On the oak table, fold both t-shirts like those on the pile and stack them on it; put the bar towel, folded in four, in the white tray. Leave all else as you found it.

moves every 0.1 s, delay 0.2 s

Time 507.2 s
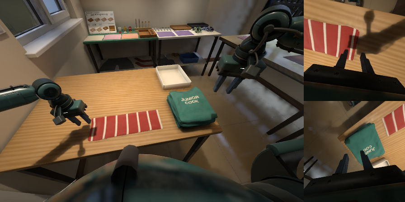C546 R566568329498600508402497517036e625523278 L419613321512599502402512484038e373539259 E490546

L504524501500500502500
L503524500
L501519500
L500513500
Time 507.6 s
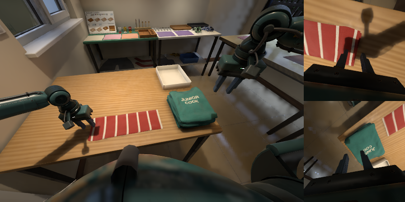C546 R566568329498600508402497517036e625523278 L421622322509600502402509483038e375543263 E490546

L500507500
hold
L500502500
hold
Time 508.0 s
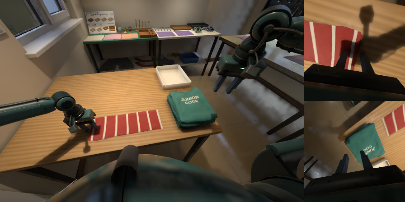C546 R566568329498600509402497517036e625523278 L421628322508600502402509483038e376545264 E490546

L500502500500500500494
L501503500
L504503501500500499492
L506503501
L508503501501500498493
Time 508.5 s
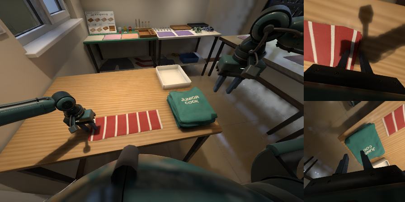C546 R566568329498600508402497517036e625523278 L421628322508600501402508483033e376545264 E490546

L508503501
L506503501500500499494
L507503501
L505502500500500499491
